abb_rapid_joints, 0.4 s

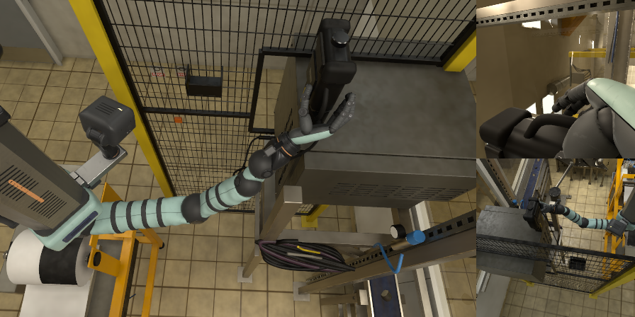R joints 45 90 61 -20 -19 135, 584 -419 2108, 65 34 68, 36 -92 12, 79, tips 15 2 124, 25 98 126, 5 94 125, -15 92 122, -37 91 108. Torso joints 603. Base. Camera 89 -533 2694, 36 25 -90, 64 -76 4
MoveAbsJ [45.0,89.8,60.7,-19.7,-18.9,135.5], vmax, fine, tool0;
g_MoveTo 79.5;
Set_thumb [15.4,1.7,124.3];
Set_index [25.2,98.3,125.9];
Set_middle [5.0,94.1,125.2];
Set_ring [-14.8,92.0,121.7];
Set_little [-37.4,91.3,108.3];
Set_torso [603.0];
Set_base [0.0,0.0,0.0];

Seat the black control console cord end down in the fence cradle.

MoveAbsJ [44.5,89.7,60.7,-19.2,-19.0,135.4], vmax, fine, tool0;
g_MoveTo 32.2;
Set_thumb [17.5,42.4,118.8];
Set_index [23.5,77.2,127.0];
Set_middle [5.0,83.1,124.7];
Set_ring [-15.1,90.3,121.7];
Set_little [-37.2,90.3,109.3];
Set_base [0.0,0.1,0.0];
